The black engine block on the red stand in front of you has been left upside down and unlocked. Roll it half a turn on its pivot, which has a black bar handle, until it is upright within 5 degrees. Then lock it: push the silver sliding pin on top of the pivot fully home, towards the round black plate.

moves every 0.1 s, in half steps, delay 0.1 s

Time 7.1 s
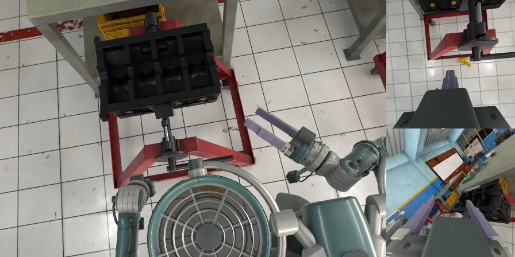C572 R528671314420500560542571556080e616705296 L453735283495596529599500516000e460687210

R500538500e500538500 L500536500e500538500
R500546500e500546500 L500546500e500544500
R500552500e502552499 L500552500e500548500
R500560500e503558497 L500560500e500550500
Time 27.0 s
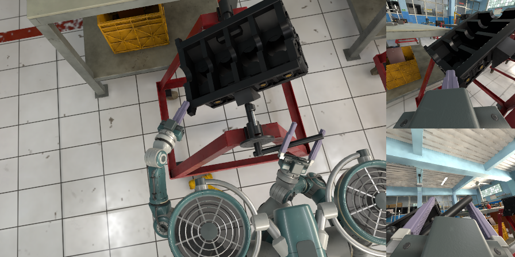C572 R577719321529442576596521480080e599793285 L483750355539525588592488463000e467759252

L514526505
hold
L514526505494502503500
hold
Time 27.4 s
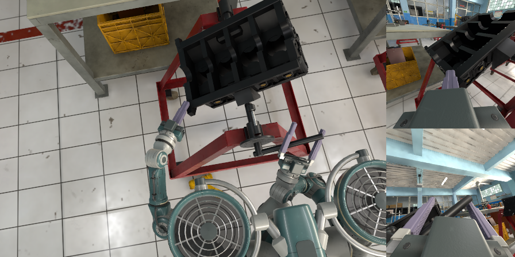C572 R577719321529442576596521480080e599793285 L483750355539524589592487463000e467759251

R496488496508510477500 L514528505493502504500
R494484497508512472500 L514534505490502504500
R491478495511514466500 L514540505487504505500
R489472495512514462500 L517548505486504506500
R484466493515514456500e537484522 L517556505486504506500
R480464492515514453500e539482523 L520560505486504506500
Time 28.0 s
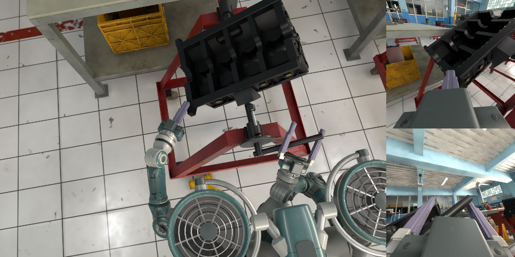C572 R576718321527441576596518480080e600792286 L484751355540526588592487462000e467759252

R477462492514514450500 L523562505487504505500
R476462491514516450500 L526564505487504505500
R474462492516516449500 L527564506487504505500
R473464491516516449500 L528564505487506505500
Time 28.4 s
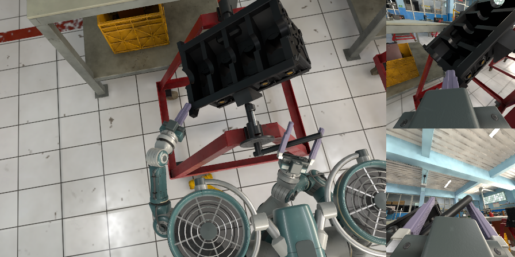C572 R574714321521437575598508479080e601790288 L485757355541529586591487461000e467761252

R471464489517516447500 L530564506487506505500
R469466489519516449500 L533562506487506505500
R467466488520516447500 L536562506
R463468487520516447500 L536562506489506506500
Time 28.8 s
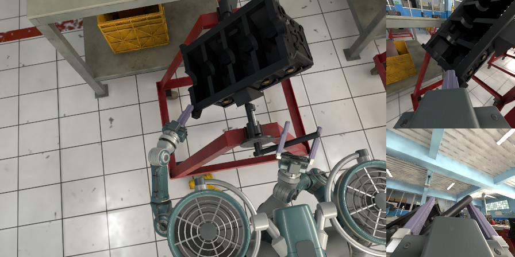C572 R570711320514434574598497479080e601788289 L487762356543530585590486459000e467763253

R461470485520516444500 L538562506486506506500
R459470485523516444500 L540562508
R456472485523516444500 L541562506487506505500
R454474484523516444500 L544560506489508503500
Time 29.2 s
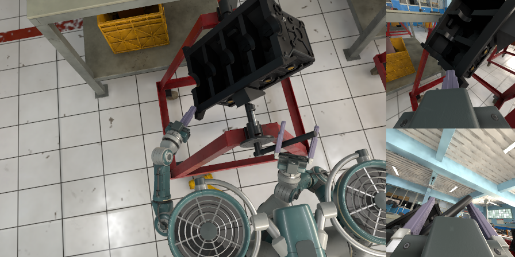C572 R566708320506432573597486479080e602786290 L490767356543533584590487459000e467764253

R454476484524516443500 L544558506489508503500
R452476484524514443500e544470523 L547558506489508503500
R450478483526514441500 L548556507489508503500
R449480481526514441500 L551556507489508503500
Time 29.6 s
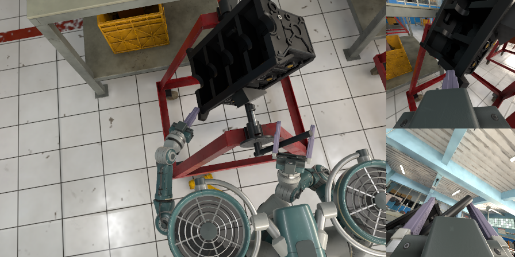C572 R563705319499431572595476478080e603783292 L493772357545534582589487457000e468766254

R446480481527514440500 L552554506489508503500
R446482481527514440500 L554552507489508503500
R447484480528514441500 L554550507489510503500
R451486481528514444500 L550544506490510502500
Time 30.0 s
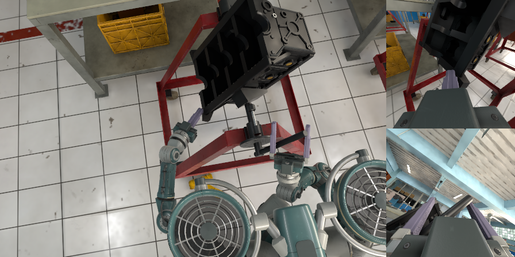C572 R558703318492430571591466477080e603780293 L496776357546537581589487456000e469767255

R456490483 L545538505492510500500
R463492484527512454500
hold
hold
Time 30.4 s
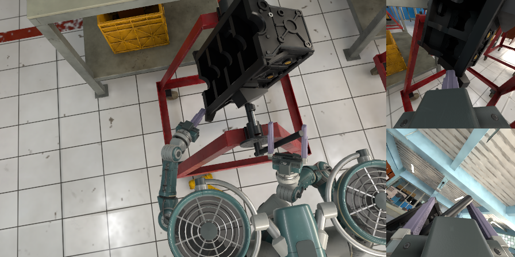C572 R556703318489431571589461477080e603780293 L498778358548538579588487454000e470768256

R466494484529512456500 L538532503
R463492484529512453500 L541534503492508500500
R459492483529512450500 L545536505
R456490483530510448500 L548538505492510500500
R451490481530510446500 L552540506492512500500
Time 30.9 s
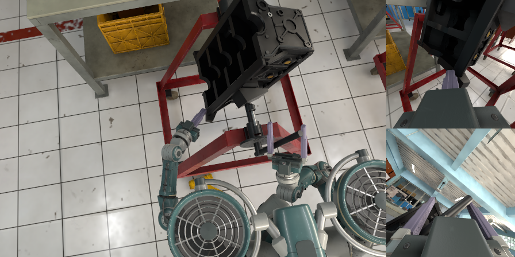C572 R555702318487431571588459476080e603779293 L499779358548539578587486453000e470768257

R449490481531510444500 L555542506492514500500
R446490481531512441500 L558542506492514500500
R444492480531512441500 L561540506493512502500
R444494480533510440500 L561538506492512503500
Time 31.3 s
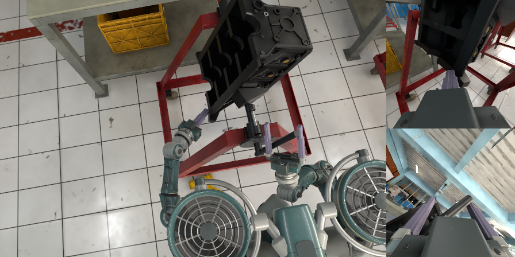C572 R552701317482431570585453476080e603777294 L502781358552540576585486449000e472769259

R443494479533508440500 L561538506492514500500
R443496479533510440500 L562536507492514500500
R443498479534510441500 L564534506492514500500
R442498477535508440500 L564532506493514502500
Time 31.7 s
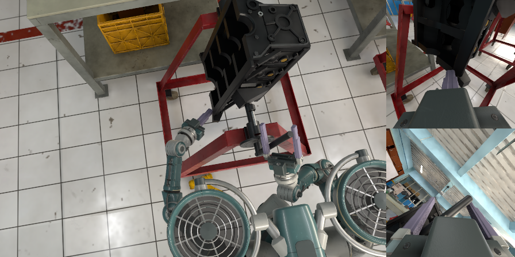C572 R548700317476432570580446474080e603774295 L506784359554543572583487446000e474769261

R440500479535508440500 L564530506494514500500
R440502479535508440500 L564528506494514500500
R439502477537506438500e547456515 L564528506494514500500
R439504477537506438500e547454515 L567526506494514500500
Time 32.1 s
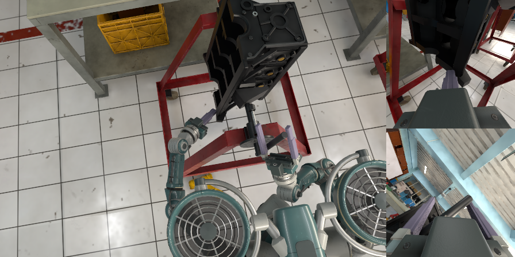C572 R545700316471434569575439473080e604772295 L509786360557544569581487443000e477770264

R439506477537506438500 L567524506494514500500
R439508477537506438500 L567522506493514502500
R437510476537506438500 L568522507493514502500
R437510476537504438500 L569520506494514500500
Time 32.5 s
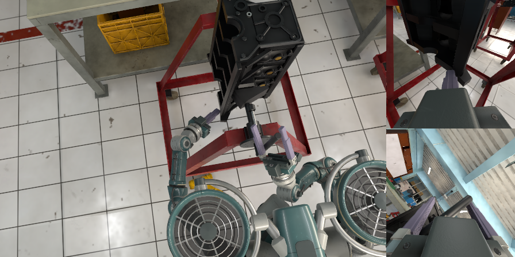C572 R541700316465436568569433472080e604769296 L513788360559546566579487440000e479769266

R437512476538502437500 L569518506496516499500
R437514476537502438500 L569516506496516499500
R437516476537502438500 L569514506494514500500
R440516476537500441500 L567512506496512499500
